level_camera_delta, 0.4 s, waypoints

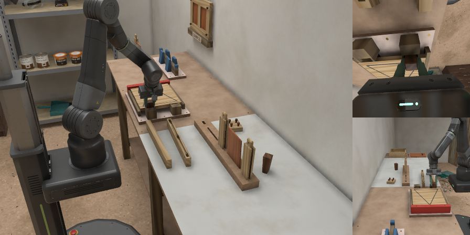R -140 780 1504, -13 92 38, -95 0 -31, 29. Base. Camera 864, 0 50 87, 100 1 0

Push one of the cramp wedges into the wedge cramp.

R500500500499500500517 B500500500
